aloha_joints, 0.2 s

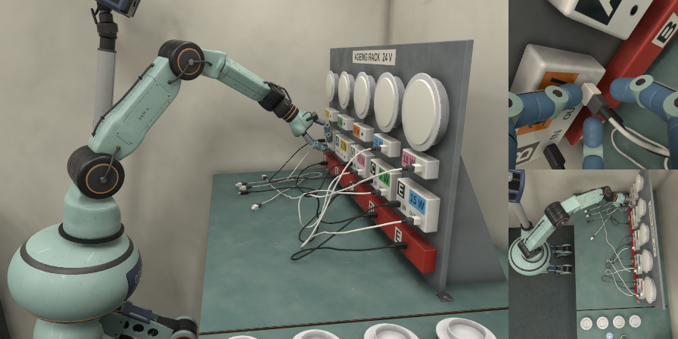R joints -33 28 81 -62 32 -104, 648 298 943, 74 0 -68, -68 0 -74, 28, tips 0 -18 144, 21 12 146, -21 12 146. Torso joints 128. Base. Camera 323 -1001 1252, 6 96 -29, 100 -7 -4
[-0.576, 0.484, 1.413, -1.079, 0.560, -1.811, 0.20, 0.000, -0.018, 0.144, 0.021, 0.012, 0.146, -0.021, 0.012, 0.146, 0.128, 0.000, 0.000, 0.000]

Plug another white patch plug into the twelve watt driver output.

[-0.577, 0.481, 1.414, -1.077, 0.561, -1.813, 0.26, 0.000, -0.029, 0.149, 0.022, 0.012, 0.146, -0.021, 0.012, 0.146, 0.128, 0.000, 0.000, 0.000]
